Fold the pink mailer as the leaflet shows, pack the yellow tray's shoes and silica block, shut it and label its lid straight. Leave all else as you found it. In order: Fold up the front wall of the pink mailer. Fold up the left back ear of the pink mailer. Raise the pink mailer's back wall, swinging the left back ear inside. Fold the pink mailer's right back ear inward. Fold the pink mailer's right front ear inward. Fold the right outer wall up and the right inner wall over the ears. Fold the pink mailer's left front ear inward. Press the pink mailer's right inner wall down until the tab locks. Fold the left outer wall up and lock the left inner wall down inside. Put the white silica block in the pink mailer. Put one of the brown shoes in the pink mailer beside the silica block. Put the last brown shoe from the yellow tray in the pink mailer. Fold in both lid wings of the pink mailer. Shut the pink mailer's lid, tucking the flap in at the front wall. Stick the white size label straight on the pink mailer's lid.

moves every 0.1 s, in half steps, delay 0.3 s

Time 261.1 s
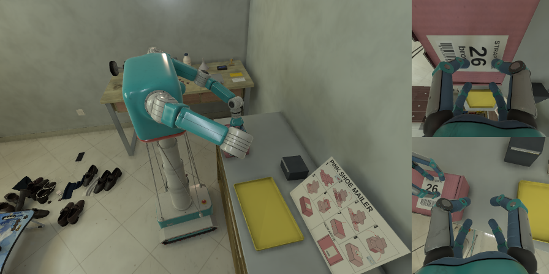C542 R526710454558577528475549417050t500468623i532500623m500532623r468500623e514630381 L531724497505596473558519579059t500537624i535500623m500465623r465500624e480656563

L465466578e483486593
L458478593
L458482593
L457484591
L458484593
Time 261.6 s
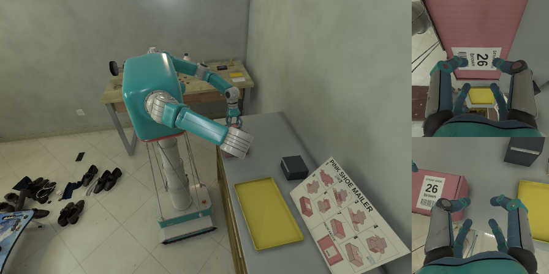C542 R526710454558577528475549417050t500468623i532500623m500532623r468500623e514630381 L525714512505596473558519579060t500537624i537500623m500463623r464500624e476652582

L458484593
L458484593
L460484589
L463484582
L469486566
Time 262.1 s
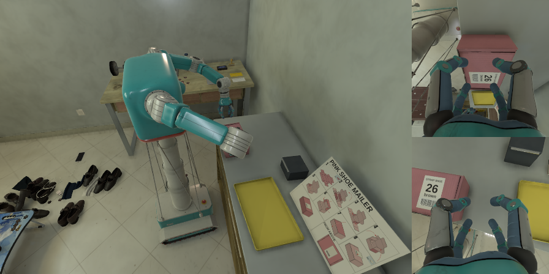C542 R526710454558577528475549417050t500468623i532500623m500532623r468500623e514630382 L514711537505596473558519579060t500537624i537500623m500463623r464500624e463649605

L479490548
L488494525
hold
hold
hold
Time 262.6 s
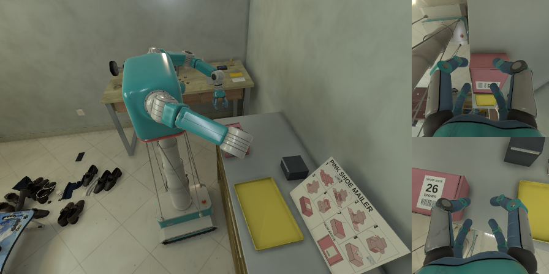C542 R526710454558577528475549417050t500468623i532500623m500532623r468500623e514630382 L507708553505596473558520579060t500537624i537500623m500463623r464500624e452644616

hold
hold
hold
hold
hold
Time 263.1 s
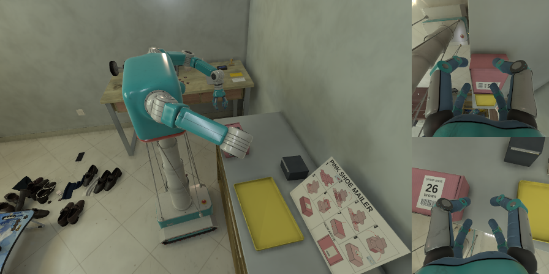C542 R526710454558577528475549417050t500468623i532500623m500532623r468500623e514630382 L507708553505596473558520579060t500537624i537500623m500463623r464500624e452644616

hold
hold
hold
hold
hold
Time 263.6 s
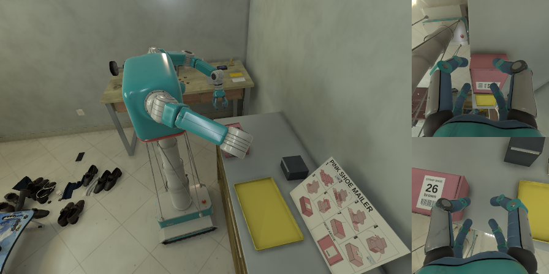C542 R526710454558577528475549417050t500468623i532500623m500532623r468500623e514630382 L507708553505596473558520579060t500537624i537500623m500463623r464500624e452644616

done
